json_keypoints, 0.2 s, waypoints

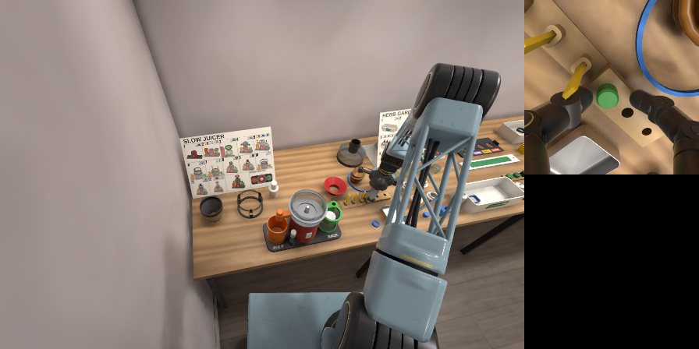R 689 -326 45, 4 -3 -100, 85 -53 5, 39, tips 0 -32 176, 30 125 157, 0 30 178, -30 124 157. Base. Camera 18 203 984, 65 0 -76, -1 -100 0
{"arm": {"points": [684.5, -322.7, 164.9, 664.4, -310.5, 43.6, 714.2, -341.3, 46.5], "thumb": [0.0, -32.2, 176.0], "index": [30.3, 124.6, 157.0], "middle": [0.0, 29.7, 178.4], "ring": [-30.3, 124.5, 157.1]}, "base": [0.0, 0.0, 0.000]}

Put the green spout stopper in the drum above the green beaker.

{"arm": {"points": [683.5, -322.3, 165.3, 665.5, -311.2, 44.1, 711.6, -339.8, 46.8], "thumb": [0.0, -31.0, 175.8], "index": [30.3, 124.8, 157.4], "middle": [0.0, 25.2, 178.4], "ring": [-30.3, 123.9, 157.4]}, "base": [0.2, 0.0, 0.000]}
